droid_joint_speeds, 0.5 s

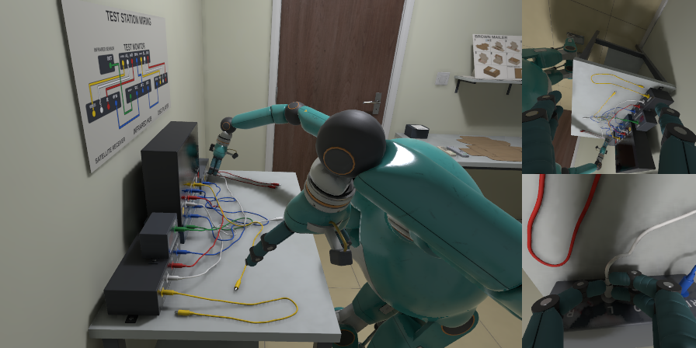R joints 112 84 -110 57 127 -55 -107, 624 -551 33, 31 8 -95, -7 100 6, 4, tips 0 -12 130, 12 8 130, -12 10 133. L joints 144 123 -84 109 -48 102 44, 349 386 299, 12 -41 -90, 96 26 1, 126, tips 0 75 145, 12 -74 147, -12 -74 147. Torso joints 381. Base. Camera 418 820 613, -1 -92 -38, -100 -1 4

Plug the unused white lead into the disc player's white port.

[-0.01, -0.02, 0.01, -0.04, 0.01, -0.01, -0.01, 1.00, 0.000, 0.000, 0.000, 0.000, 0.000, 0.000, 0.000, 0.000, 0.000, 0.00, 0.00, 0.00, 0.00, 0.00, 0.00, 0.00, 0.00, 0.000, 0.000, 0.000, 0.000, 0.000, 0.000, 0.000, 0.000, 0.000, 0.000, 0.000, 0.000, 0.000]
